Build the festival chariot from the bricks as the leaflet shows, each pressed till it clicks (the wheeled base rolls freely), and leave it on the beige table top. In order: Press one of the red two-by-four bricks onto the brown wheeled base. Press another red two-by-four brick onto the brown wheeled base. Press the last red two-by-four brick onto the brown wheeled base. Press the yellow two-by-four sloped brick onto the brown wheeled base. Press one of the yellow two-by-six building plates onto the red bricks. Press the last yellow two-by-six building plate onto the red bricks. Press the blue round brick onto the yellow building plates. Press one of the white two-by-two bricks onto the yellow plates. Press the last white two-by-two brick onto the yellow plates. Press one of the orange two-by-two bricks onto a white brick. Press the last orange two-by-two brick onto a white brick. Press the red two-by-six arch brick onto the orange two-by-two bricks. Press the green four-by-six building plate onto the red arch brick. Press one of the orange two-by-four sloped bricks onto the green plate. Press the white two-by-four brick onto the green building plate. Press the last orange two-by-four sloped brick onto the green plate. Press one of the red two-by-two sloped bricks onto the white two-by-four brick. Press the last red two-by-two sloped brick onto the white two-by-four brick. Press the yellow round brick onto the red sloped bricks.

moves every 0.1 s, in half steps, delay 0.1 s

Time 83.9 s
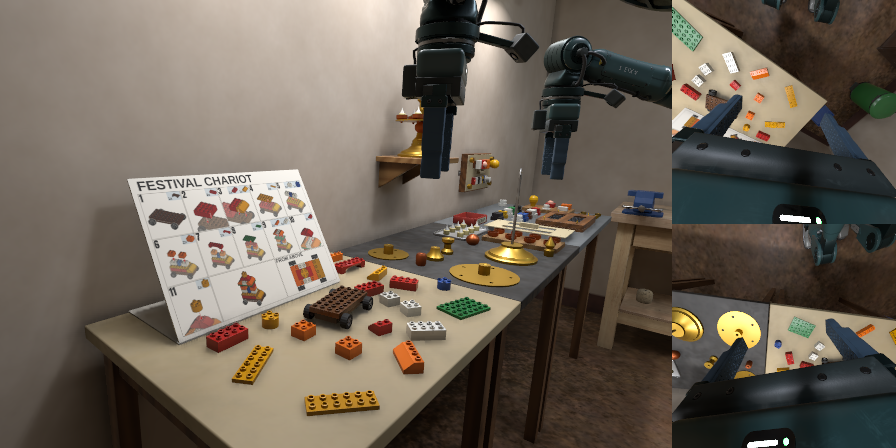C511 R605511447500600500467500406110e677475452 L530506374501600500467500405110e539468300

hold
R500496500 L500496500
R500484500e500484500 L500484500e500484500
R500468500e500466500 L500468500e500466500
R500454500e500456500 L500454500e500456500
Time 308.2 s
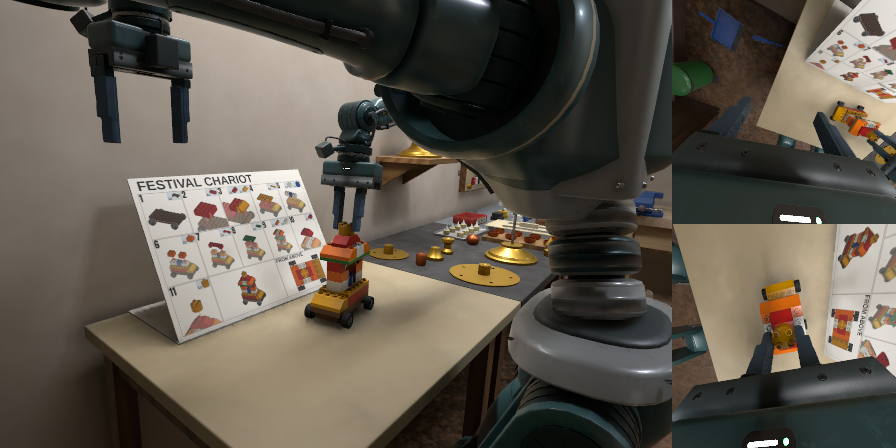C511 R505540444492599485413501549029e566470499 L439500383500600501548500588088e456467312

hold
R502514502
R502506502e500494500
R502502502
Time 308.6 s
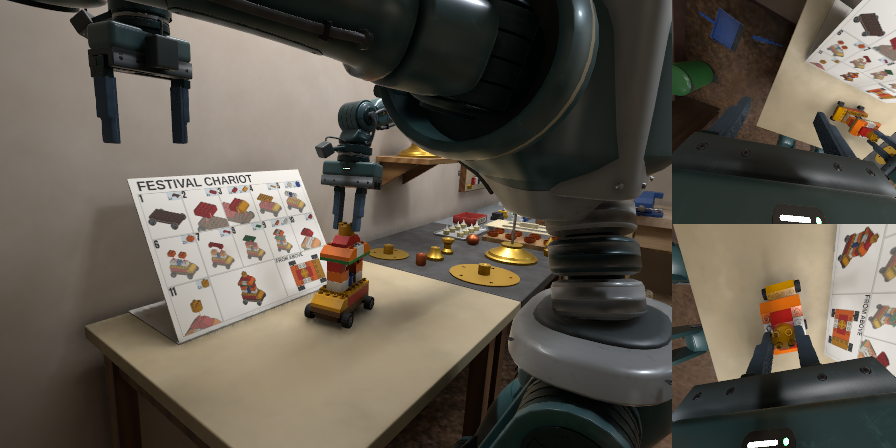C511 R505540444492599485413501549029e566470499 L439500383500600501548500588088e456467312

R502500502500500498513
R500500500
hold
hold
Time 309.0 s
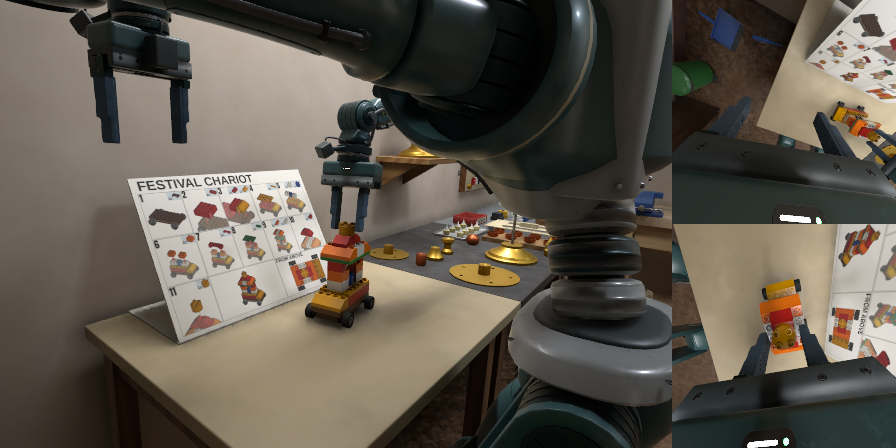C511 R505540445493599485413501549042e566469499 L439500383500600500548500588088e456467313

R500494500
R500470500
R499442494502500500519
R501420466
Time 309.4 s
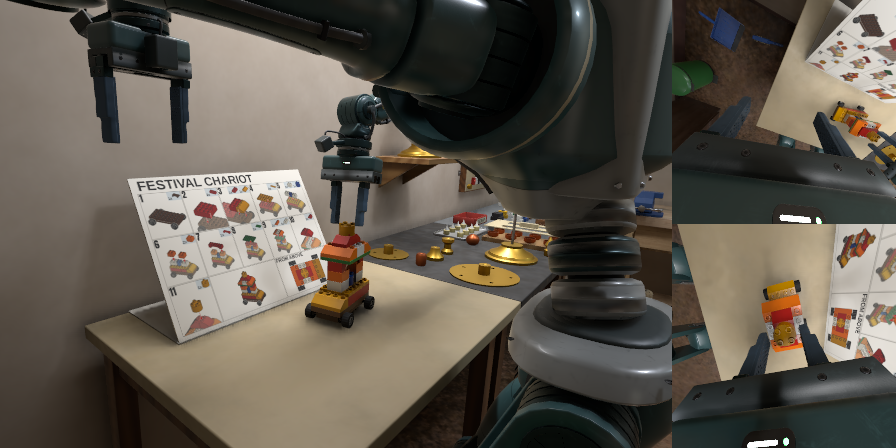C511 R505537444493599485413502549042e566468499 L438500384500600500548500588088e456467313

R501414437
R501432436
R501456450
R500478472
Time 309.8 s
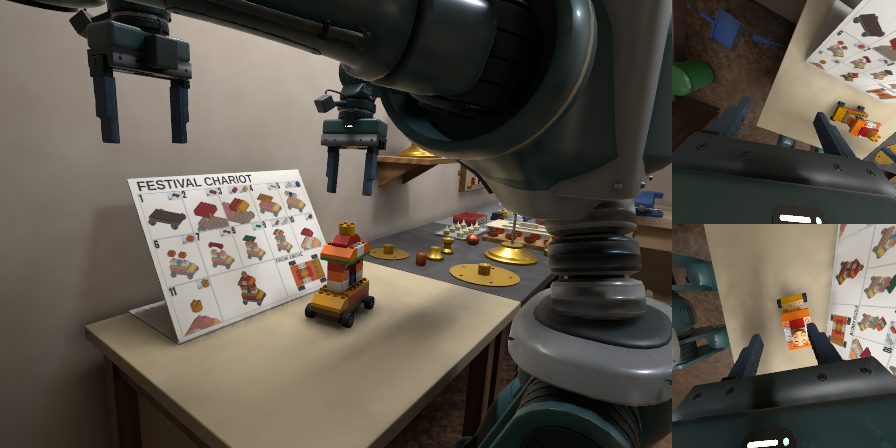C511 R505520434493599486413501549061e562459494 L439500383500600501548500588088e456467313

hold
hold
hold
hold
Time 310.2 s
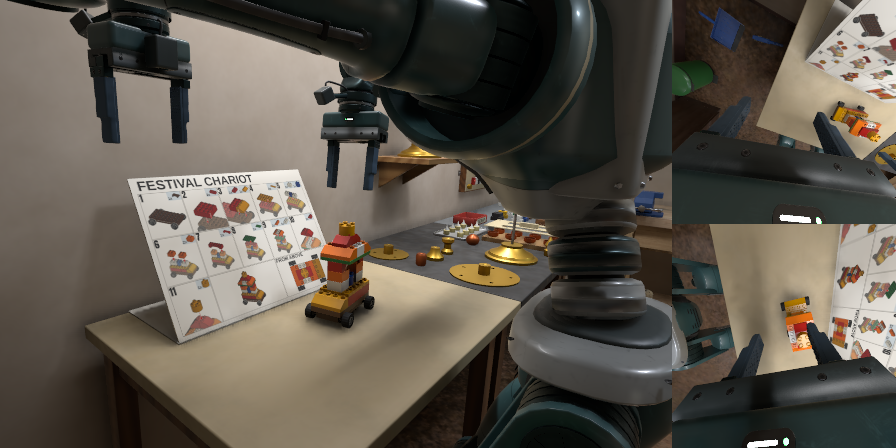C511 R505517430493599486413501549061e560457493 L439500383500600500548500588088e456467313

hold
hold
hold
hold
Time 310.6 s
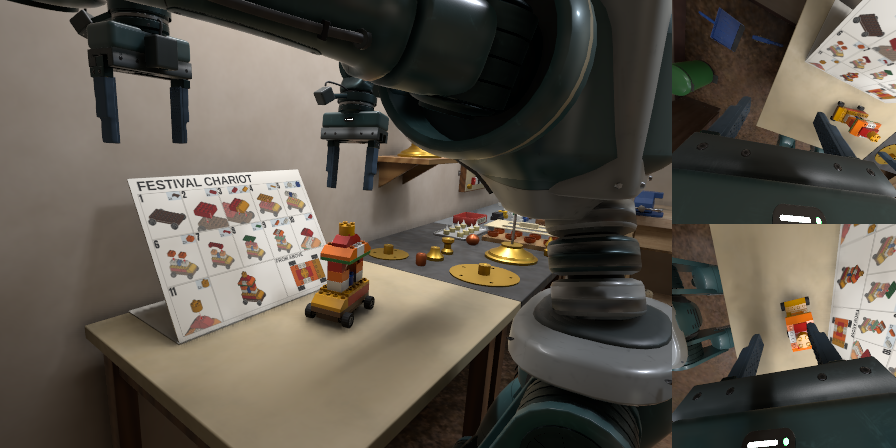C511 R505518430493599486413501549061e560457493 L439500383500600500548500588088e456467313

hold
hold
hold
hold
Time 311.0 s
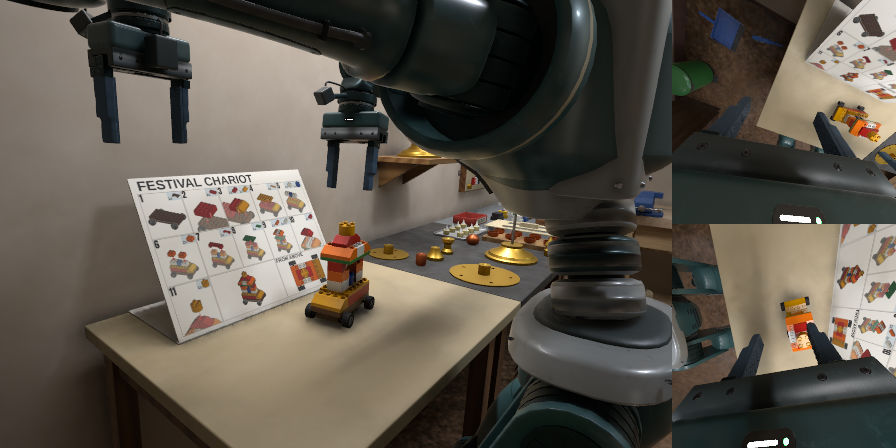C511 R505518430493599486413501549061e560457493 L439500383500600501548500588088e456467313

done
